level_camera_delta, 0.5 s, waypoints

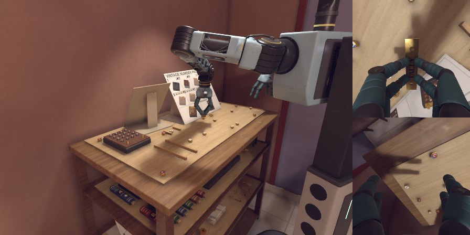R 529 284 1263, -6 99 14, -91 0 -42, 112, tips 19 -66 131, 19 66 131, -19 66 131, -19 -66 131. L 144 329 1052, 0 100 2, -100 0 7, 7, tips 18 12 130, 19 -11 130, -19 -11 129, -19 12 129. Base. Camera 418, 0 33 95, 100 0 0

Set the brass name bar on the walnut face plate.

R500500499 L338497368499537500494t500490496i500515493m500514493r500486494 B500500500
